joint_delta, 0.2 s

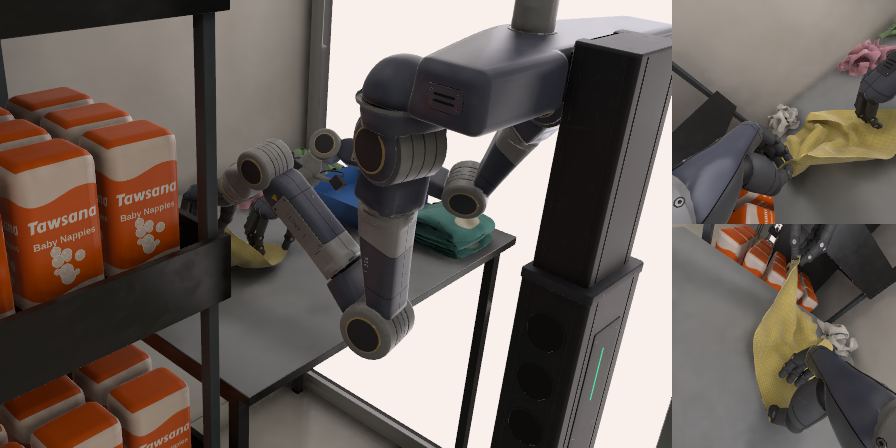R joints 4 38 -37 64 52 -68 -51, 529 40 817, 2 6 -100, 25 97 6, 41, tips 15 18 124, 21 75 126, 4 75 125, -12 75 122, -28 77 109. L joints -10 7 21 123 4 -82 -8, 464 247 942, 21 1 -98, -98 -6 -21, 0, tips 16 -42 122, 22 -57 125, 4 -58 124, -12 -54 122, -27 -55 110. Torso joints 593. Base. Camera -534 972 1560, 62 -65 -44, -70 -71 6

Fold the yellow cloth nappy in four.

R500498501493503504494491t501505499i500496500m501499499r500494500l500494500 L500503500499500498499499t501488495i499509497m500503499r500500500l500500500 B500500500
